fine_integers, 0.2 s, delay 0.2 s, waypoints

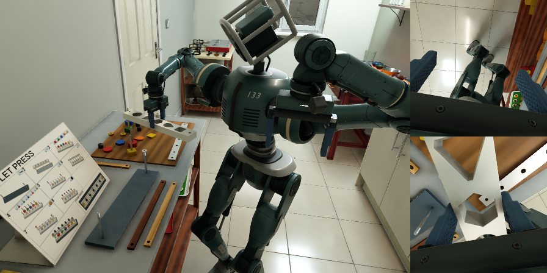R 219 -391 179, 0 1 -100, -98 -22 0, 59. L 335 350 425, 0 0 -100, 50 -86 0, 110. Base. Camera 874 621 740, -61 -64 -47, -74 68 3
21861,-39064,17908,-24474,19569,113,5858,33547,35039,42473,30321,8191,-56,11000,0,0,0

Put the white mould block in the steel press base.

25925,-34650,18908,-27043,15760,133,4874,33560,35068,42485,30292,8061,-94,11000,35,41,6
